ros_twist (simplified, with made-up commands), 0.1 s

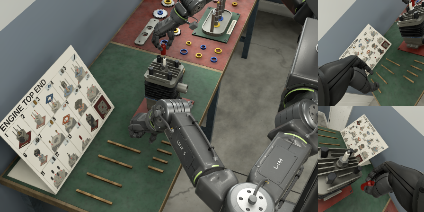R 569 -134 1046, 0 0 -100, 87 50 0, 11, tips 13 27 104, 20 48 104, 5 51 105, -9 36 47, -18 35 43. L 453 287 1071, 0 0 -100, -96 26 0, 14, tips 13 -20 105, 13 -58 106, 5 -36 62, -8 -34 56, -18 -33 50. Base. Camera 150 930 1954, 26 -63 -73, -92 -38 1

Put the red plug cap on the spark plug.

right_twist: {linear: {x: -0.063, y: 0.141, z: 0.166}, angular: {x: 0.00, y: 0.00, z: 0.00}}
right_gripper: {position: 0.000}
right_thumb: {thumb_x: 0.000, thumb_y: 0.000, thumb_z: 0.000}
right_index: {index_x: 0.000, index_y: 0.000, index_z: 0.000}
right_middle: {middle_x: 0.000, middle_y: 0.000, middle_z: 0.000}
right_ring: {ring_x: 0.000, ring_y: 0.000, ring_z: 0.000}
right_little: {little_x: 0.000, little_y: 0.000, little_z: 0.000}
left_twist: {linear: {x: 0.000, y: 0.000, z: 0.000}, angular: {x: 0.00, y: 0.00, z: 0.00}}
left_gripper: {position: 0.014}
left_thumb: {thumb_x: 0.000, thumb_y: 0.000, thumb_z: 0.000}
left_index: {index_x: 0.000, index_y: 0.000, index_z: 0.000}
left_middle: {middle_x: 0.000, middle_y: 0.000, middle_z: 0.000}
left_ring: {ring_x: 0.000, ring_y: 0.000, ring_z: 0.000}
left_little: {little_x: 0.000, little_y: 0.000, little_z: 0.000}
cmd_vel: {linear: {x: 0.000, y: 0.000}, angular: {z: 0.00}}
